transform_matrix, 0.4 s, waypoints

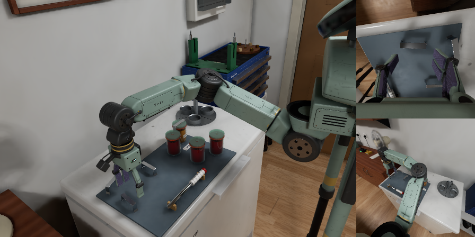R 684 318 72, 0 -1 -100, 94 -33 0, 78. Base. Camera 256 806 659, 40 -77 -50, -90 -43 -6
matrix: 0.333 0.943 -0.004 0.684 0.943 -0.333 -0.010 0.318 -0.011 0.000 -1.000 0.072; gripper: 0.078
base: 0.000 0.000 0.000

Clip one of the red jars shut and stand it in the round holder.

matrix: 0.342 0.940 0.001 0.685 0.940 -0.342 -0.003 0.340 -0.003 0.002 -1.000 0.067
